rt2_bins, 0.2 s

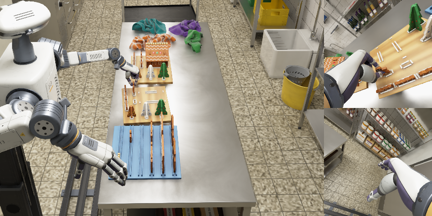R 365 -507 1430, 0 0 -100, 100 0 0, 96, tips 15 -12 123, 21 106 124, 4 106 125, -13 107 122, -28 104 102. L 381 699 937, 4 -1 -100, -99 -14 -3, 0, tips 15 -36 124, 16 -54 126, 7 -45 63, -10 -43 56, -22 -42 51. Base. Camera 511 -1254 2189, 1 81 -59, 100 -1 1

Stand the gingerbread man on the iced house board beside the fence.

0 128 128 128 128 128 128 0 128 128 128 128 128 128 128 128 128 128 128 128 128 128 128 128 128 121 128 125 131 255 128 128 128 128 128 128 128 128 128 128 128 128 128 128 128 128 128 128
